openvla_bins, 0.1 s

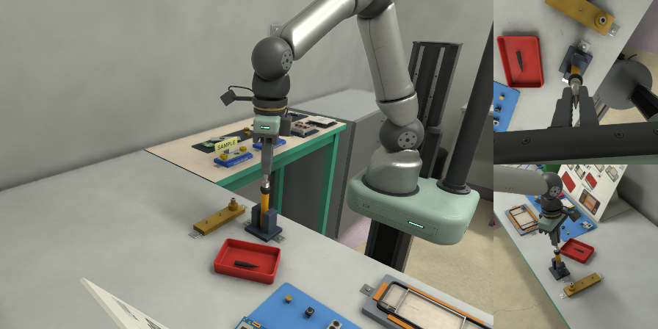R 43 5 694, -2 91 41, 18 -40 90, 8. Camera 1255, 2 -91 -41

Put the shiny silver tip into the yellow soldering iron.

128 130 129 128 128 128 16
